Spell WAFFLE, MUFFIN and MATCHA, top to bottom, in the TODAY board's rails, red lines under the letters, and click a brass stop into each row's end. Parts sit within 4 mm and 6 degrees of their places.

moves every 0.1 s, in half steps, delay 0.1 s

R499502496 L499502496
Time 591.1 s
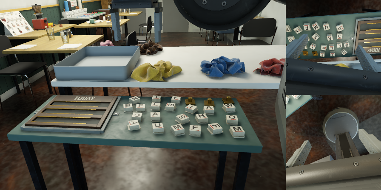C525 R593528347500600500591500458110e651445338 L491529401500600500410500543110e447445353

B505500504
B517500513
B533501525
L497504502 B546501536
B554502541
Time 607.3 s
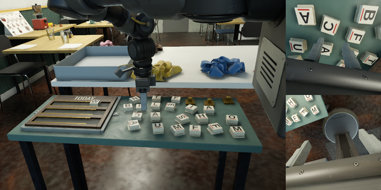C525 R590528381500600500597500475110e650446384 L496597432500600501503499600044e452498400

L540518481497498499500
L514508493
hold
hold
hold
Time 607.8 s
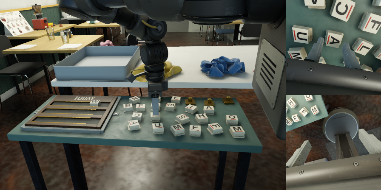C525 R590528381500600500597500475110e651447384 L503600429500600500502500600044e457500405

L500518500
L498536501
L497534499
L500516500
L502504499
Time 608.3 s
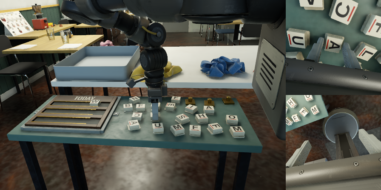C525 R590528382500600500597500475110e651447384 L503605429500600500502500600044e458502406

hold
hold
L500500500500500500460
L500500500500500500460
L500500500500500500461
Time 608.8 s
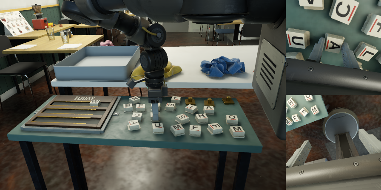C525 R590528382500600500597500475110e651447384 L503605429500600500502500600034e458503406

hold
L500494500
L498470501
L493444504
L477436513503500501500
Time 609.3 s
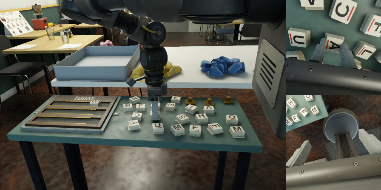C525 R590528382500600500597500475110e651447384 L503602429500600500502500600033e457502406

L456446520503502501500
L430470532504504499500
L410488546507506500500
L399500551507508500500e466494460
L396500553507508500500
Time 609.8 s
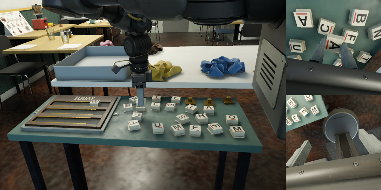C525 R590528381500600500597500475110e651447384 L488593437501600504505496600033e449497397

L396500553507508500500
L393500552508506502500
L395502551510506501500
L401506549507506500500
L417512541507506500500
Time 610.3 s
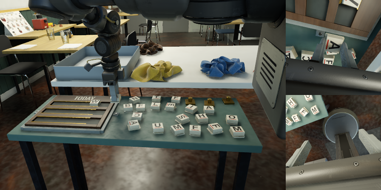C525 R590528381500600500597500475110e651447384 L462594449502600510511490599033e444497391

L439516531506506501500
L468512517
hold
L500500500
hold
hold
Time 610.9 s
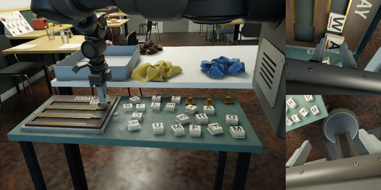C525 R590528381500600500597500475110e651446384 L452596455502599512515488598033e445499392

L502512499
L502522499
L502524499
L499516498
L499508496
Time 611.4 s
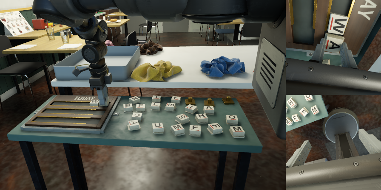C525 R590528382500600500597500475110e651447384 L452600454502599512514488598033e446500393

L500504493497500499500
L501506494489500502500e518496524
L500510500482500502500
L499510503481500503500
L496508505487500502500
